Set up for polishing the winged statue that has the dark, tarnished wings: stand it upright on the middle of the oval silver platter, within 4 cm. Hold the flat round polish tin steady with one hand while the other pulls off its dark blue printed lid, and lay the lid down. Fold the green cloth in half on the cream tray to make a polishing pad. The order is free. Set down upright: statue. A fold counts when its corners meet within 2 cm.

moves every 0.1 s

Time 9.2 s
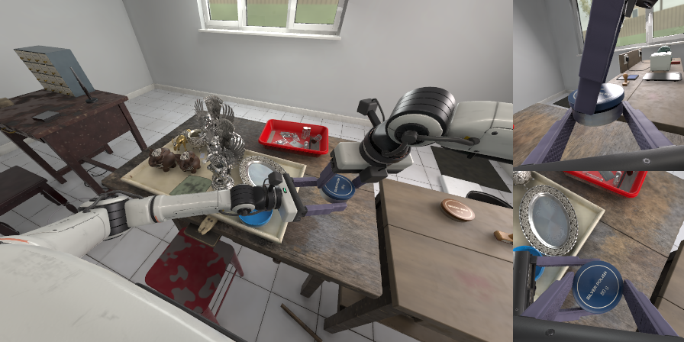C544 R555592332500593538600500499086e609522254 L557601330597514518518500402081e418588303

R518489503499497500500
R528492505500496500500
R538496507500495500500
R545502508500494500500
R543511508500494500500
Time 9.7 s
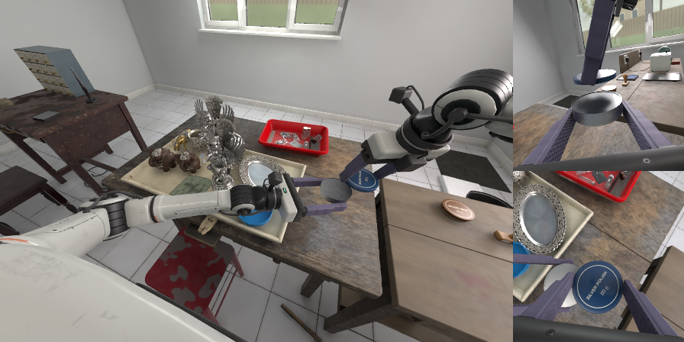C544 R572589335497593537600500508086e615524246 L557601330597514518518500402081e418588303

R537519508501496500500
R527530505500498499500e506512494
R518540503500499499500
R509547502
R504551501
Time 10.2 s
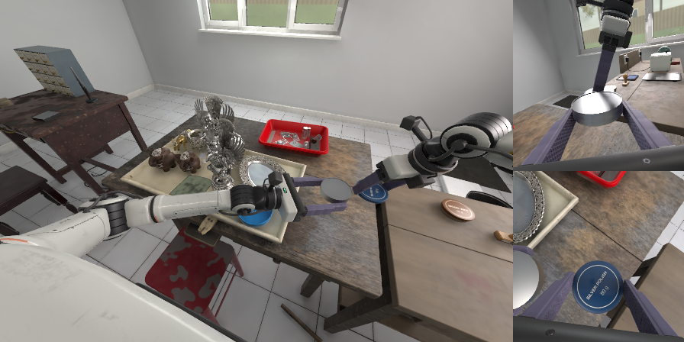C544 R586607337495593536599500513086e618533244 L557601330597514518518500402081e418588303

R501551500
R500548500
R500541500
R500533500
R500522500
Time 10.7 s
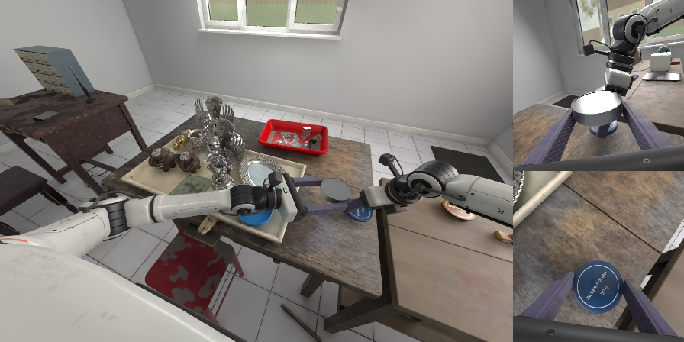C544 R586632337495593537599500512086e616545247 L557601330597514518518500402081e418588303

R500514500
R500508499
R500505500500499500520 L500500500
hold
R500500500
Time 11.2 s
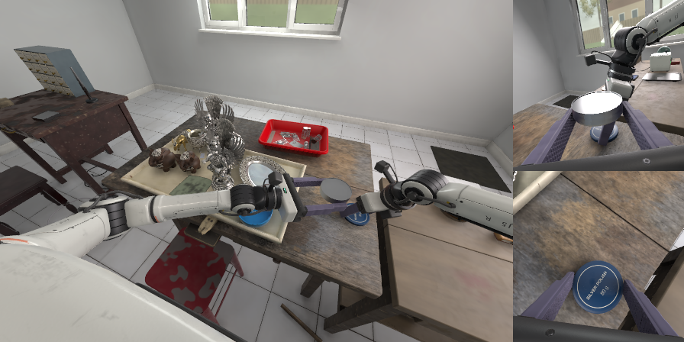C544 R586636337495593537599500513086e616547247 L557601330597514518518500402081e418588303

hold
hold
hold
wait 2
R500494500
R500486500
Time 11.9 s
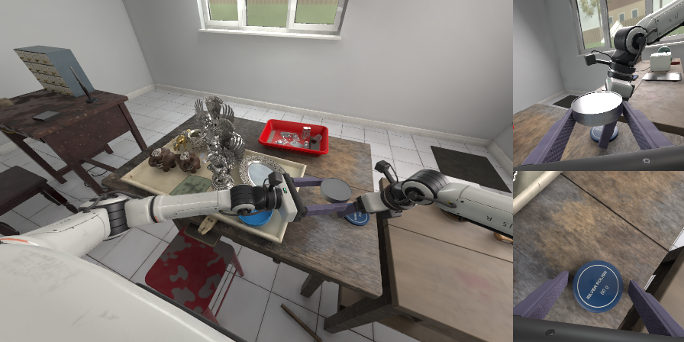C544 R586635337495593537599500513106e616547247 L557601330597514518518500402081e418588303

R500474500
R500464500e504480496
R500454501e504475496
R499449500
R498448499
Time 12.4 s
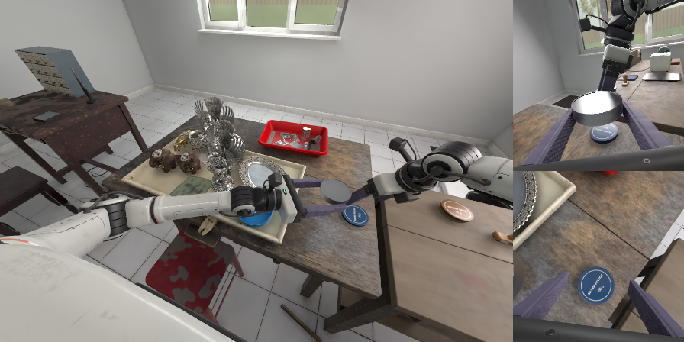C544 R586615337495593537599500513106e618537245 L557602330597514518518500402081e418588303

R494448499
R488453498500501500500
R480461497500502500500
R469472495500503500500
R461482493499505500500e488483511
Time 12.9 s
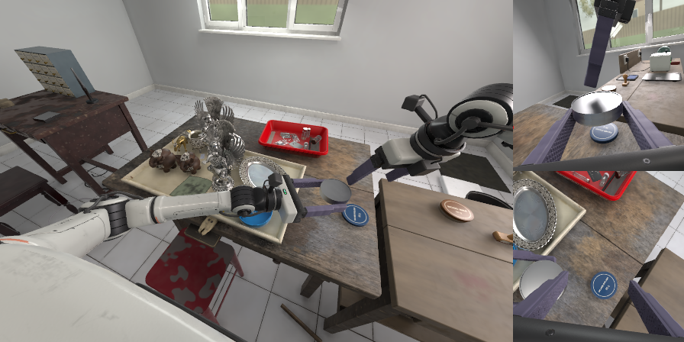C544 R577592336496593538599500510106e617527245 L557602330597514518518500402081e418588303

R457493491499506500500
R457500491500506500500
R464506493500505500500
R474511495500504500500
R485515497
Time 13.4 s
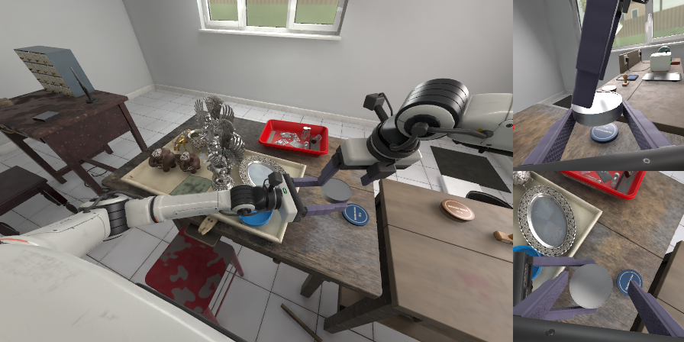C544 R557591332501593538600499500106e609522253 L557601330597514518518500402081e418588303

R493516499500501501500
R498514500
R499510500
R500506500
hold
